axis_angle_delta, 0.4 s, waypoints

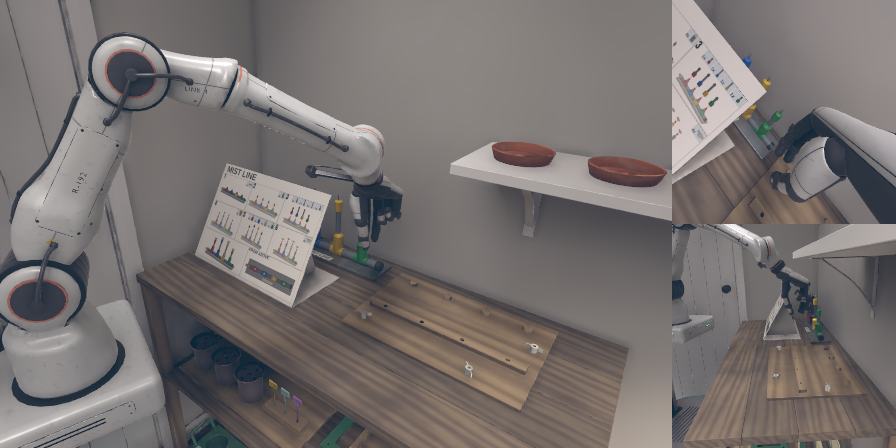R 717 -3 175, 5 -2 -100, 80 60 2, 26, tips 21 43 177, 33 90 178, 9 90 178, -14 57 93, -30 56 84. Base. Camera 110 -726 639, 52 74 -41, 82 -57 2

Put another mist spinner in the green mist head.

position: -5.7 -8.2 -10.9; rotation: 0.09 0.21 0.97 13.7; gripper: 2.6; thumb: 0.0 0.0 0.0; ring: 0.0 0.0 0.0; little: 0.0 0.0 -0.1
base: 0.0 0.0 0.0
